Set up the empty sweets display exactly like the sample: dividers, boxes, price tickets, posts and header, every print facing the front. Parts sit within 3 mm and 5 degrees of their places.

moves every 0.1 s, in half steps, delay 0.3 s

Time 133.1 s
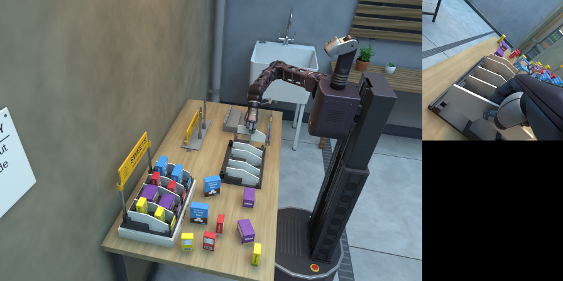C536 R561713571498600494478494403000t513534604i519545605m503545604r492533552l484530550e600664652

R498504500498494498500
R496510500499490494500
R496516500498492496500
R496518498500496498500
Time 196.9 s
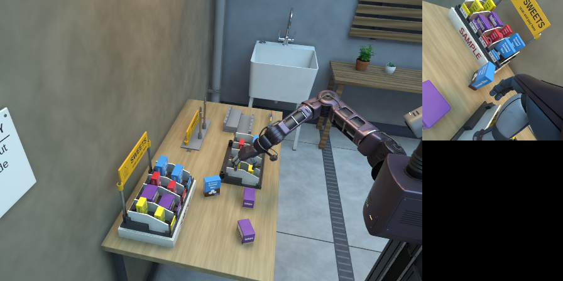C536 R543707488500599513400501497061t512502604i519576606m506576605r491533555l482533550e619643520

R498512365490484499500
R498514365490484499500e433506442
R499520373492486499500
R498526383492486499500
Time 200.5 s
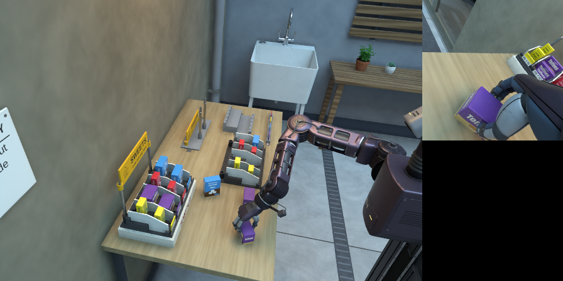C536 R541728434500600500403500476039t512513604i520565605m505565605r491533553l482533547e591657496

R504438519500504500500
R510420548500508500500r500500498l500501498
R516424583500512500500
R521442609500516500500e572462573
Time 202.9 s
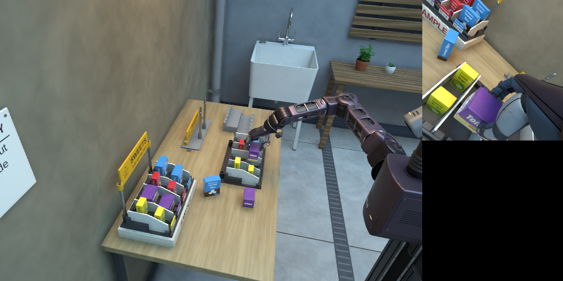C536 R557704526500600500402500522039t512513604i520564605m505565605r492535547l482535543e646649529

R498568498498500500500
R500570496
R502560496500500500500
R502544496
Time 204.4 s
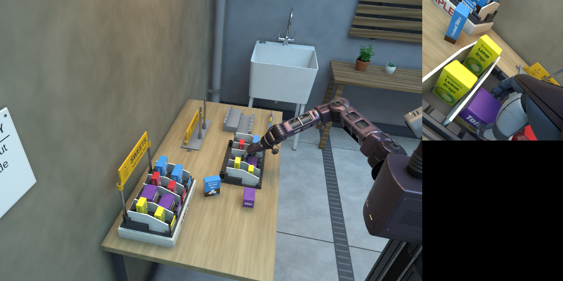C536 R557726526500600500402500522043t512510605i520566606m505566605r492534548l482535543e641655529

Rt500496500m500505500r499501504l500499504
Ri500501500r500500505l500499502
Rl500500501
R500494498r500499503l500500501
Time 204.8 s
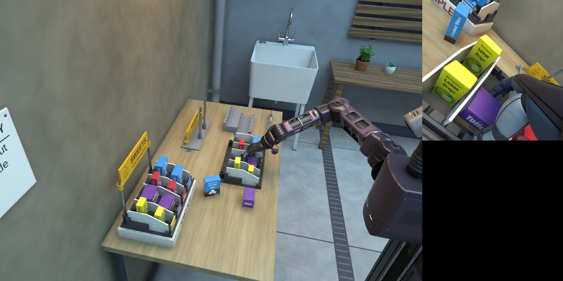C536 R557726526500600500402500522061t512502605i520576606m505576605r492534551l482533547e641655529

R502478498
R500458496l501500503
R501442492l501500501
R498434480l501500501e510478501
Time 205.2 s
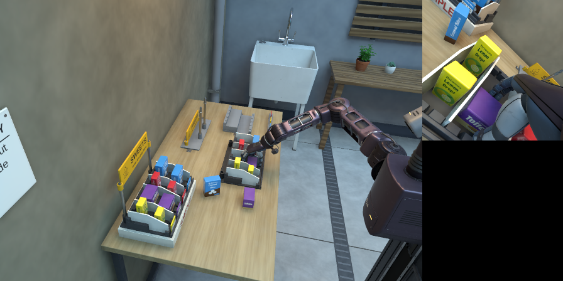C536 R557724526500600500402500522061t512502605i520576606m505576605r492534555l481533548e641655529

R493438445500498500500l500500501e494474497
R485450410500496500500
R482476383
R479498375500496498500
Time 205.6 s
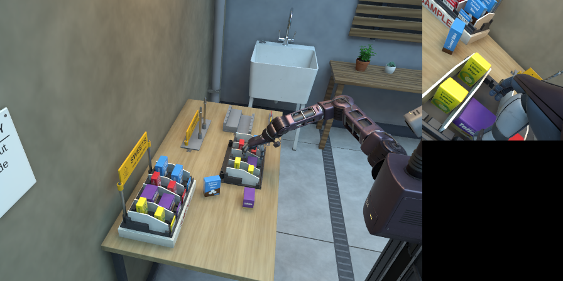C536 R556712521500600499402500522061t512502605i520576606m505576605r492533555l482533549e643650529

R479516373500496498500
R481526373500494500500e417496470
R484534383
R486538400500496500500
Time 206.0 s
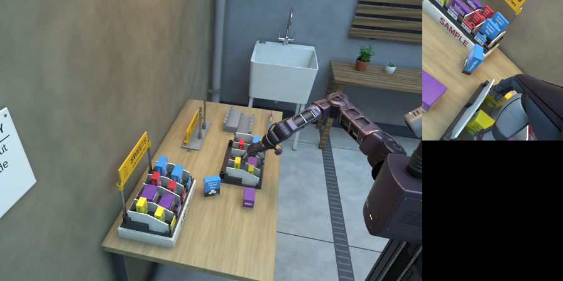C536 R552710497501600500402501519061t512502605i520576606m505576605r492533555l482533550e631648526

R490538432
R497536461
R500522486
hold
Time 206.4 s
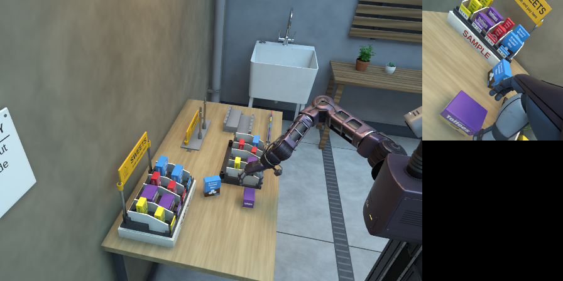C536 R548718477501600500401501516061t512502605i520576606m505576605r492533555l482533550e616650520

hold
R502500498
hold
R502510498t501504500i500497500m500495500
R500526498500498500500
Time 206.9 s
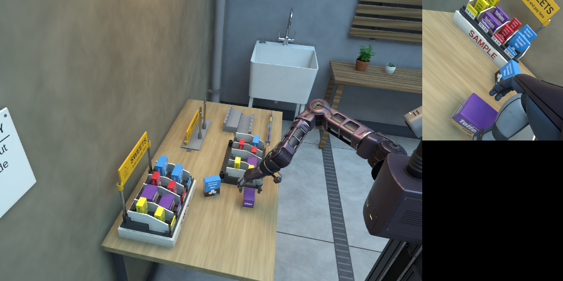C536 R548721476500600500401500516061t512502605i520576606m505576605r492533555l482533550e615652519

R500540498i500497500m500495500
R500540498500498502500t500504500i500497500m500495500e494518497
R500530498t500504500i500497500m500495500
Rt500504500i500497500m500495500
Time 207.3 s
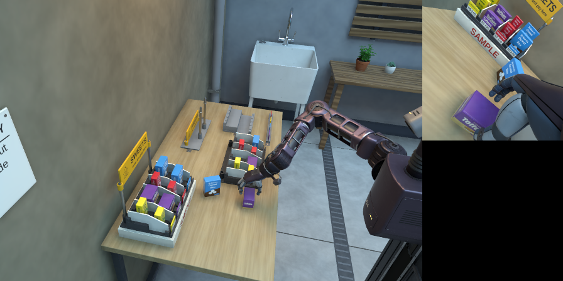C536 R548725476501600500401501516054t513506605i520573606m505571605r492533555l482533550e614655518

R502502498t500504500i500496500m500495500
Rt500504500i500496500m500499500
Rt500499500i500496500m500501500
Ri500495500
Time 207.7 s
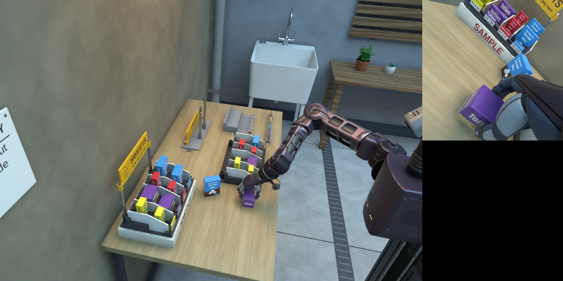C536 R548729476500600500401500515045t513510605i520570606m505566605r492533555l482533550e613657518

Ri500495500
Ri500497500
Rt500508499i500497499m500496499l500500499
Rt501516498i499495499m500493498r500500498l500500498
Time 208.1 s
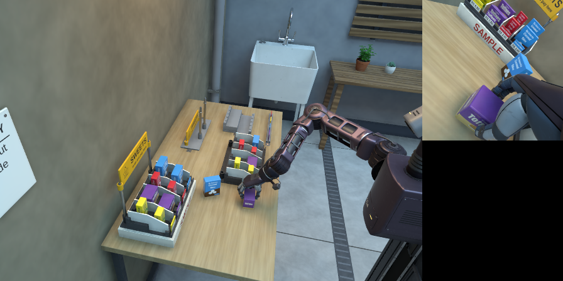C536 R548729476500600500401500515044t513509605i520565606m505567606r492533555l482533550e613657518

Rt501521497i499492498m500491498l501500498
Rt501518497i499491498r500500497l501500498
Rt501518497i499488498m500490498l501500498
R500496498r500500498
R500476498i499489498r500500498l500500498
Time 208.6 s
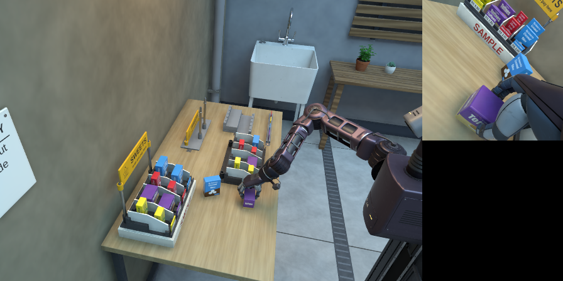C536 R548729476500600500401500515039t513512604i520564605m505565605r492533553l482533548e613657518

R500452500r500500498
R501422506
R500402518t502519497m500492498r500500498l500501498
R495394542502502500500e539442515
R490398565
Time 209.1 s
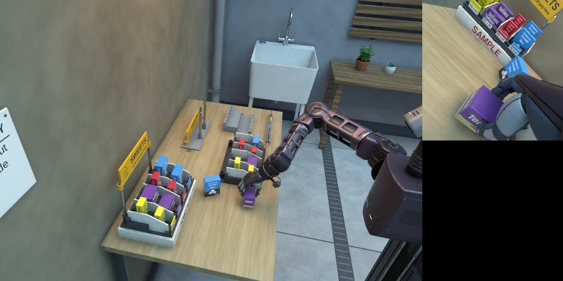C536 R548723476500600500401500515039t513512604i520563605m505564605r492533550l482533546e615652519

R487414589500504500500
R486434603500504500500m499492498r500501499l500501499
R484448615500504500500
R484460617500504500500
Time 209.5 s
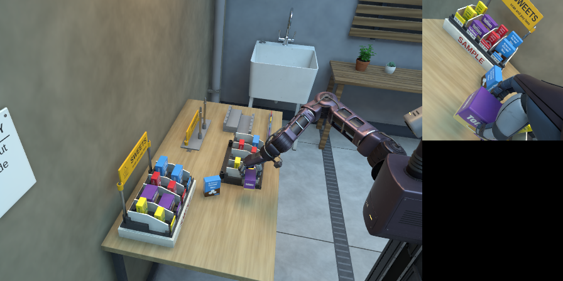C536 R547703486500600500401499516039t513512605i520563605m506564605r492533549l482534544e625643523

R483476621502506500500e519498506
R484494619r500501499
R489528595502504500500
R492560566
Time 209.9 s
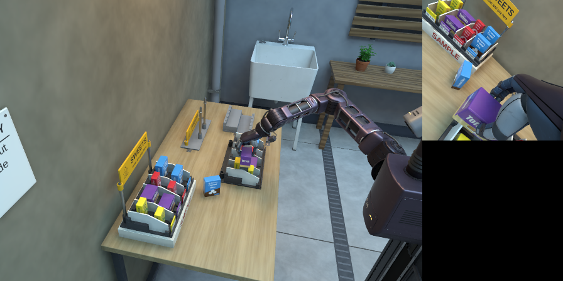C536 R544693510500600499402500519039t513512605i520563605m505564605r492534548l482535543e631643525

R496566536
R498550514r499501500
R502524500
R502508496
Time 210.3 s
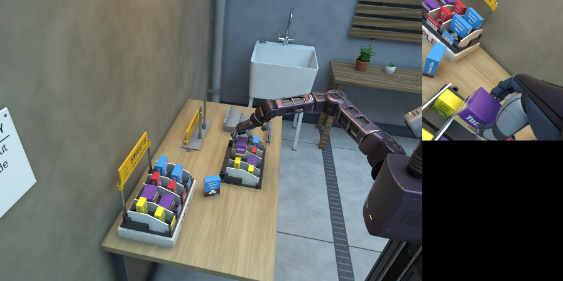C536 R541701528500600500402500522039t513512605i520563605m505564605r492535547l482535543e630647526

hold
hold
hold
R500514498504502498500
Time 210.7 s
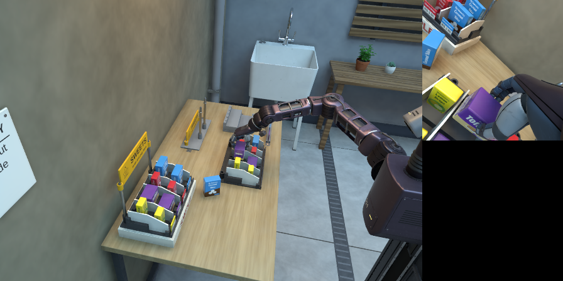C536 R541706529500600500402500522039t513512605i520563605m505564605r491536547l482535543e630648526

R498530498506502499500
R500544496
R500546496
R502538498
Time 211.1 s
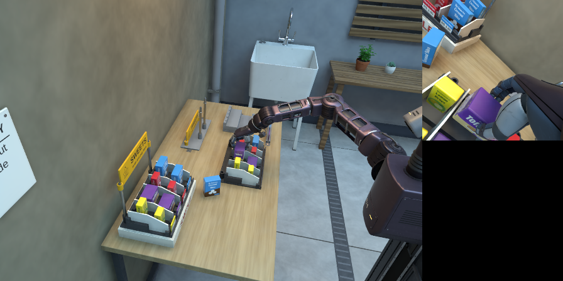C536 R541709529501600502403500523039t513512605i520563605m505564605r491536547l482535543e629649525

R500526498e490504497
R500512496
R500502496
hold
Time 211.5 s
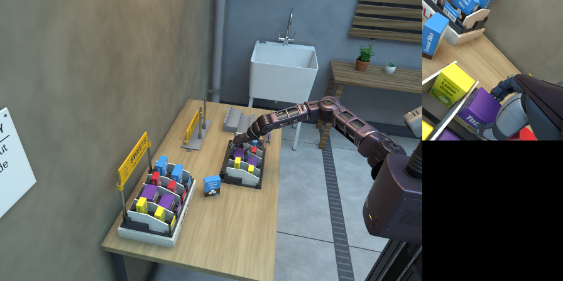C536 R541717529501600503403500522039t513512605i520563605m505564605r491536547l482535543e627652525

hold
Rt500510499i500495499m500496499
Rt499500500i500499500m500499500
R502498498t500498500i500502500m500502500
Rt500496500i500504500m500504500
Rt500492500i500511500m500511500r500500501l500500501
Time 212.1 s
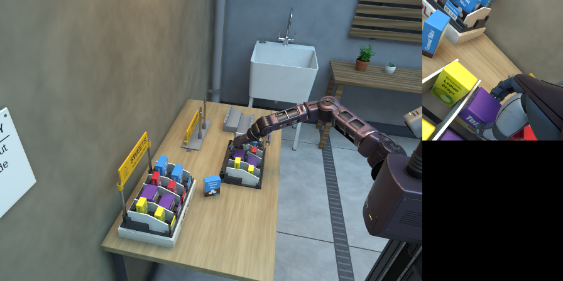C536 R541718529501600503403500523040t513511605i520564605m505564605r491536547l482535543e627652525

Rr501497503l501498503
Rt500497500m500506500r500499505l500499503
Ri500502500r500499503l501498505
Rr500500502
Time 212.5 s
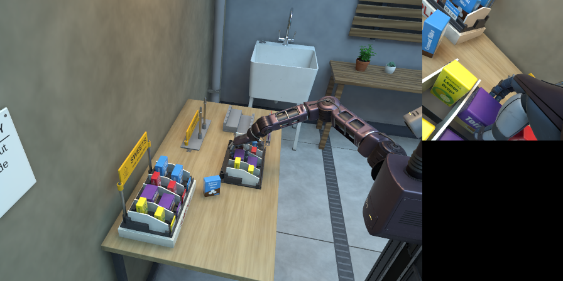C536 R541717529501600503403500523057t513503605i520573605m505573605r491535548l482535544e627652525

R500496498t500501500r500500502
R500486498
R500468496r500500502l500500501
R500448496r500500502
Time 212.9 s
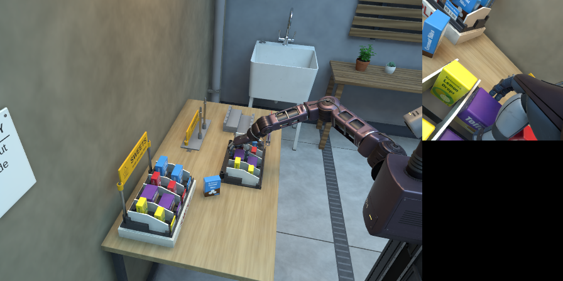C536 R541717529501600503403500523059t513503605i520575605m505574605r492534552l482533549e627652525

R500434496500502500500
R488438480498514500500
R467456454492532501500r500500501
R450480430489548505500
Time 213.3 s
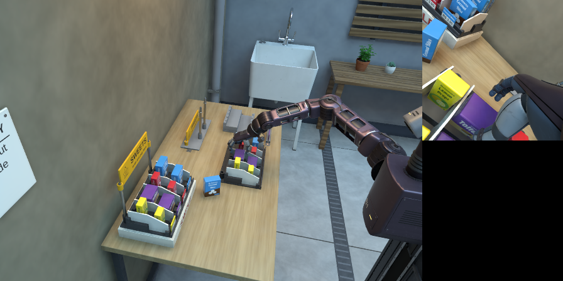C536 R541708529501600503403500523058t513504605i520575605m505574605r492534555l482533550e629649525

R443500419487558507500e426484461
R442512416487562508500
R442514416487562510500
R442514416489562511500
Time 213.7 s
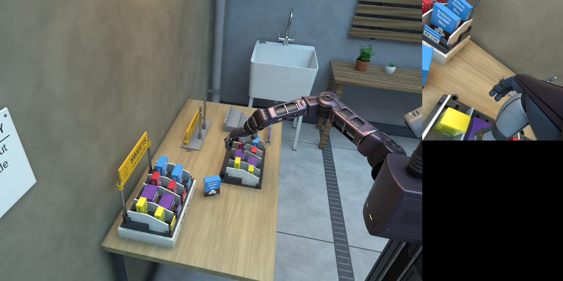C536 R532703518498600496414500550058t513504605i520575605m505574605r492534555l482533550e619645520

R444514417490562513500
R445514419492558513500e417512418
R451514426494554513500
R461518441497544512500
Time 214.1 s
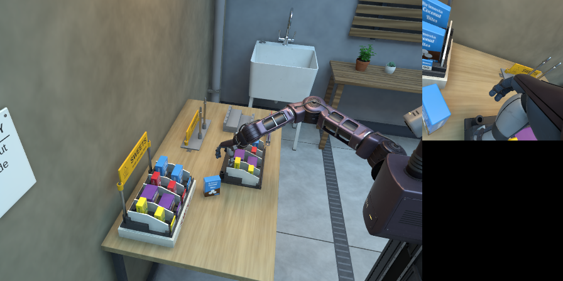C536 R519706501488599491443501582058t513504605i520575605m505574605r492534555l482533550e601646507

R477526459497530508500
R488524478500514504500
R497514492500504502500
hold
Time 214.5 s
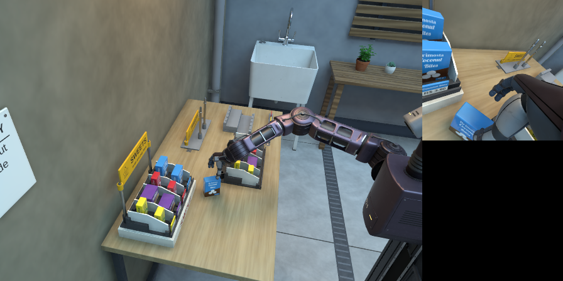C536 R511711489478597493471500596058t513504605i520575605m505574605r492534555l482533550e589650493

R502498498
hold
hold
hold
R502516498t500504500i500495500m500495500
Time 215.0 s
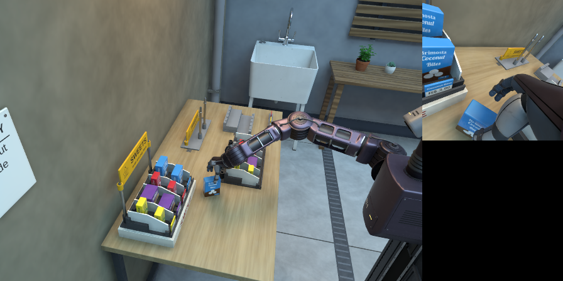C536 R510712488477597493473500596058t513504605i520575605m505574605r492534555l482533550e588652492

R502534496
R502542496500502500500i500495500m500495500
R500534498t500503500i500495500m500495500
R502520498t500504500i500495500m500495500
Ri500495500m500495500
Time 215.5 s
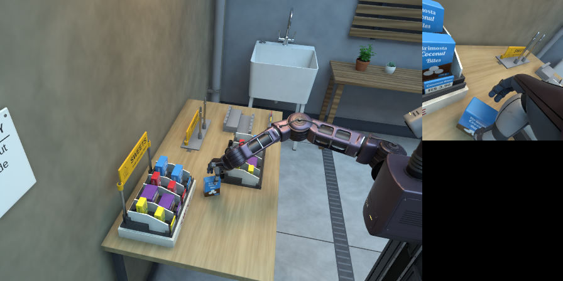C536 R510717488477597493473500596051t513507605i520571605m505570605r492534555l482533550e588655491

R502500498t500504500i500495500m500495500
Rt500504500i500495500m500495500
Rt500504500i500495500m500495500
Rt500505500i500495500m500495500
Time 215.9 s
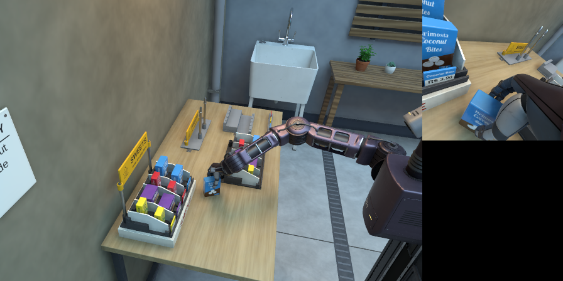C536 R510721488477597494473500596042t513510605i520565605m505565605r492534555l482533550e587657491

Rt500505500i500495500m500495500
Rt500505500i500495500m500495500
Rt500505500i500494500m500497500
Rt500504499i500498499
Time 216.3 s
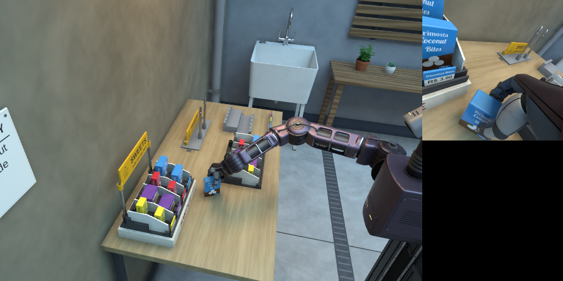C536 R510721488477597494473500596031t513515605i520559605m505559605r492534555l482533550e587657491

Rt501511497i499496498m500496498r500500498l500500499
Rt501518496i498493498m500492497l501500498
Rt502519495i498491498m500491496r500500497
Rl501500498
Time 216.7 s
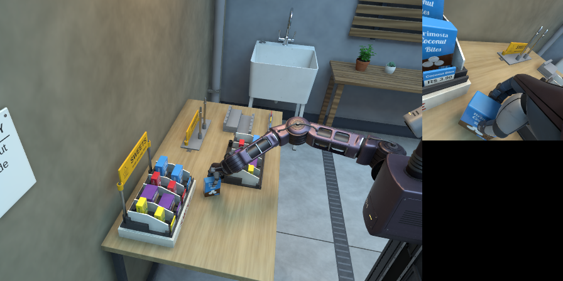C536 R510721488477597494473500596027t513517605i520556605m505557606r492534555l482533550e587657491

Rt501518495i499490497m499490496r500500498l501500498
Rr500500498l500500498
Rr500500498l500500498
R502486496500496500500
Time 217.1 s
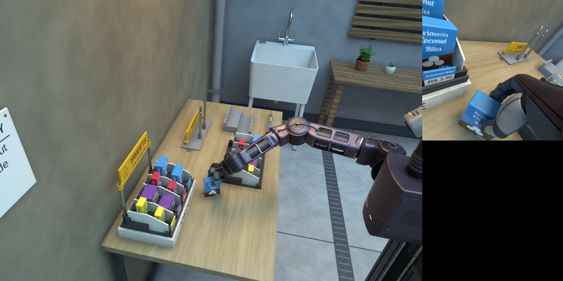C536 R510721488477597494473500596024t513519604i519556605m506556605r492534552l483533547e587657491

R503468492500492500500m500491497r500500498l500500498
R504450482500480500500e512462518
R506442470500464500500e517454524
R509440461500450500500r500501498l500501499
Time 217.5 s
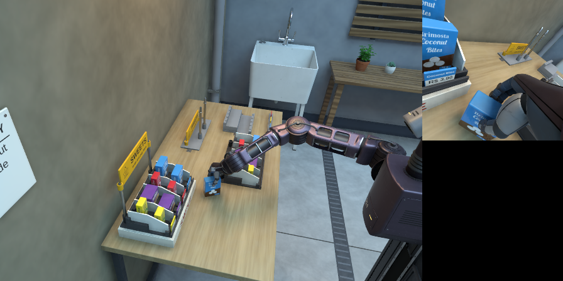C536 R510718488477597493471500596024t513519604i520556605m505556605r492533550l482533545e588655492

R509444455500442500500
R510446453500440500500
R510448451500440500500
R508446451500438500500e522474521
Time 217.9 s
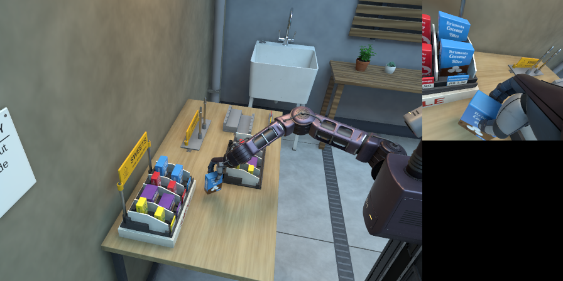C536 R511707481481597486443500582024t513519604i520556605m505556605r492534548l482534544e592647497

R508448451500438500500r500501499l500501499e518472514
R508448451500438500500
R510448451500438500500
R507452455500442500500
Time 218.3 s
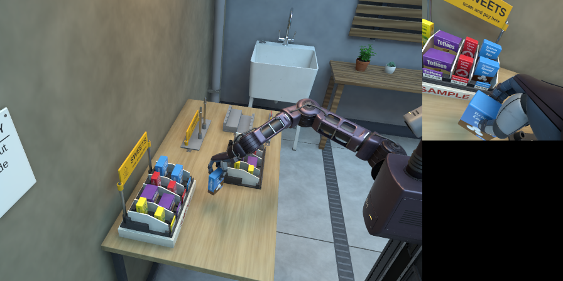C536 R513697471488597480414500551024t513519604i520556605m505556605r492535547l482534543e597641502

R507460457500446502500
R506476464500456500500
R505494474500468500500
R504502484500482500500
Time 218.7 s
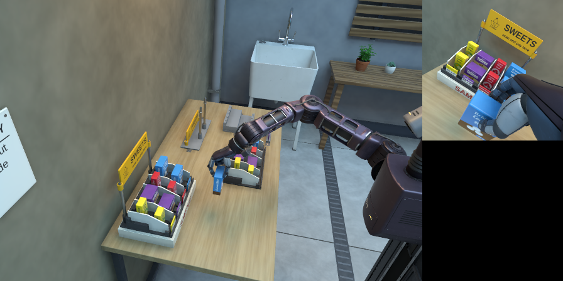C536 R515688462497597477401500512024t513519604i520556605m505556605r492535547l482535542e598640503

R503504492
hold
hold
hold
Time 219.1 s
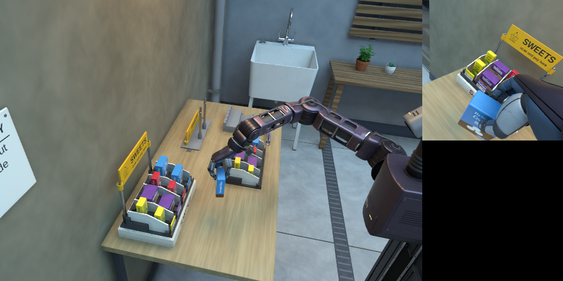C536 R515687459501597476400500497024t513519604i520556605m505556605r492535547l482535542e597642502

B500498499
B501491495
R502498498 B503480490
B504469484
B504459479
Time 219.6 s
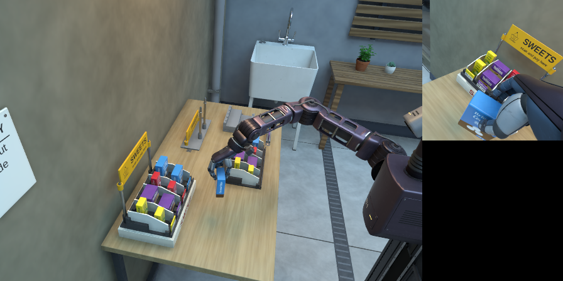C536 R516687460501597477400500498024t513519604i520556605m505556605r492535547l482535542e598642504

B505452475
B505446473
B505442471
B506440469
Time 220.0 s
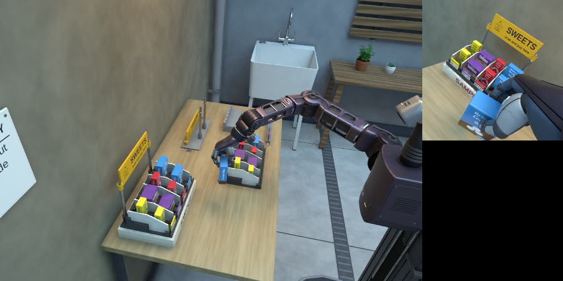C536 R521687485499597477400500503024t513519604i520556605m505556605r492535547l482535542e606642524

B506440469
B506443471
B505446473
B505452475
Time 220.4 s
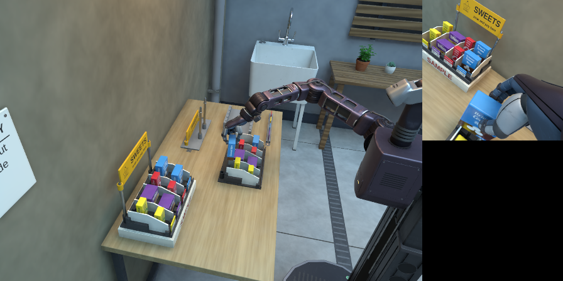C536 R532687523497597476401500512024t513519604i520556605m505556605r492535547l482535542e620642554

B504460479
B503469484
B502479489
B501489495
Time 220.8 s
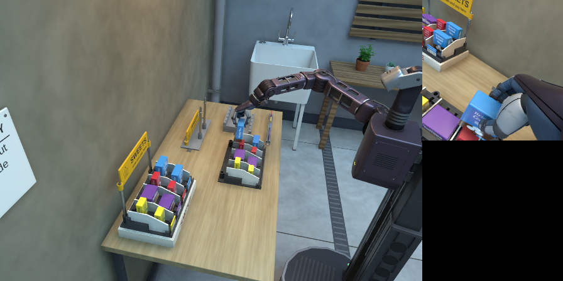C536 R544687553495597477402500520024t513519604i520556605m505556605r492535547l482535542e634642577

hold
hold
hold
hold
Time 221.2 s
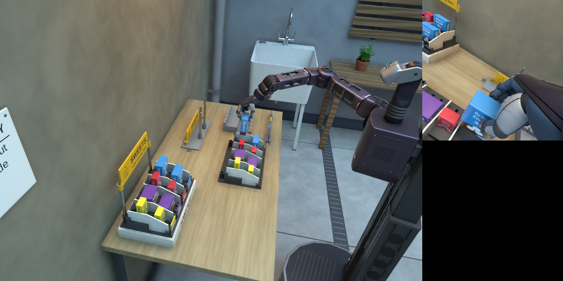C536 R548687561495597477402500522024t513519604i520556605m505556605r492535547l482535542e638642583

hold
hold
hold
R502518500
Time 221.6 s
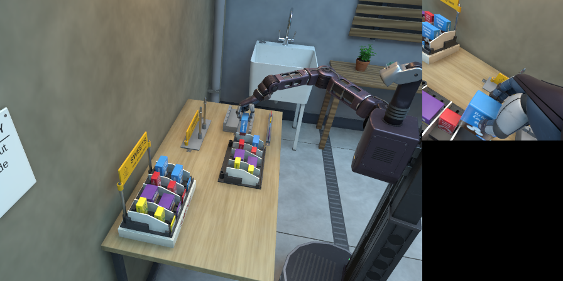C536 R548687561495597477402500522024t513519604i520556605m505556605r492535547l482535542e638642583

R505542509500500498500
R507568513500502498500
R505578513
R503578506
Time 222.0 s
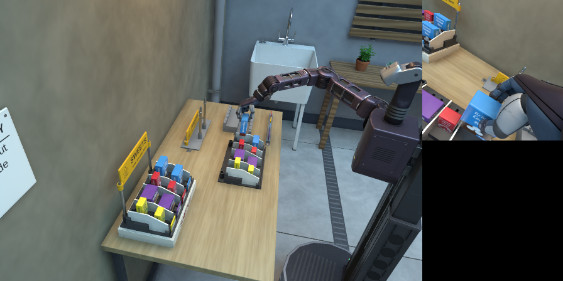C536 R548691561495597477402500522024t513519604i520556605m505556605r492535547l482535542e638644584

R502568502e494530499
R502550498
R502532496
R502516496
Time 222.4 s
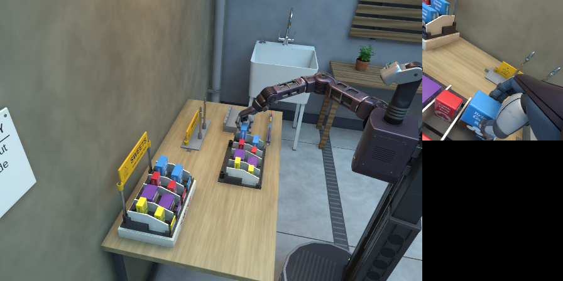C536 R548707564496597477403501522024t513519604i520556605m505556605r492535547l482535542e638651584

hold
R500500498502500498500t500518495r499501500
hold
hold
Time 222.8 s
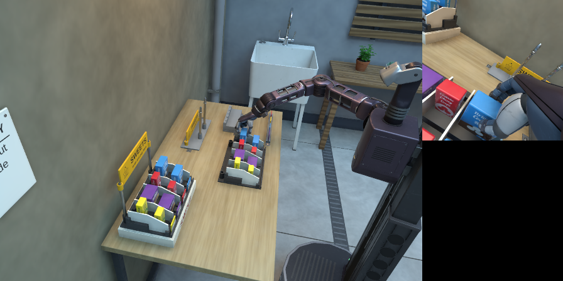C536 R549711563495597477403501522024t513519604i520556605m505556605r492535547l482535542e637653584

hold
Rt500509498i500496499m500495498
Rt501500500i500500501m500499500
Rt500498500i500502500m500502500
Rt500496500i500504500m500504500
Rt500492500i500511499m500511500r500500501l500500501
Rm500510500r500500503l501498504
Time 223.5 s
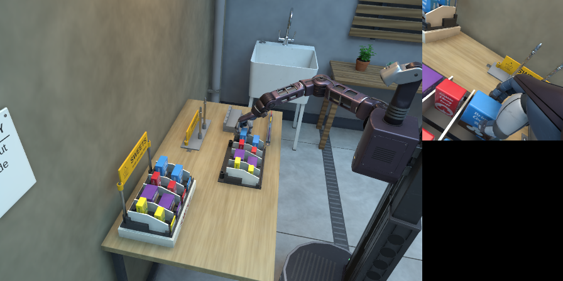C536 R549711564496597478403501522028t513516604i520557606m505557606r491536547l482535542e637653584

Rt500497500i500506500r501497504l500499503
Rt500501500m500502500r500498505l501498503
R500496496r500500502l500499504
Rr500500502
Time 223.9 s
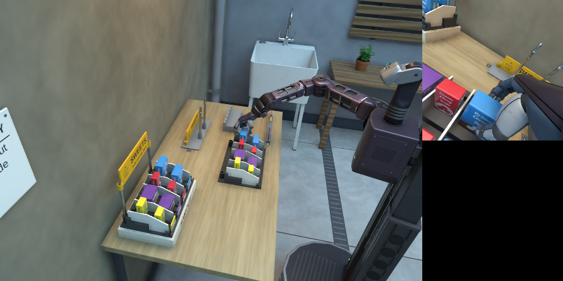C536 R549711564496597478403501522045t513510604i520567605m505567605r491535550l482533545e637653584

R500488498r500500502
R500476498r500499503
R500468498r500500502l501500501
R502470496r500500502
